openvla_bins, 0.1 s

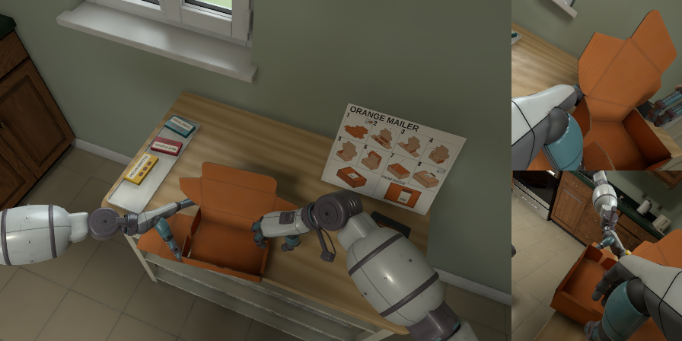R 51 200 945, -6 57 82, -97 -24 9, 37, tips 21 29 153, 30 87 155, 6 87 155. L -178 190 1018, 79 60 11, -44 69 -58, 119, tips -12 7 146, 27 -160 130, 6 -161 131. Base. Camera 1823, 6 -57 -82

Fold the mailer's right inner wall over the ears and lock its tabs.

128 131 129 128 128 128 74 128 130 128 128 126 128 128 125 128 128 128 128 128 128 128 255 128 128 128 128 128 128 128 128 128 128 128 128
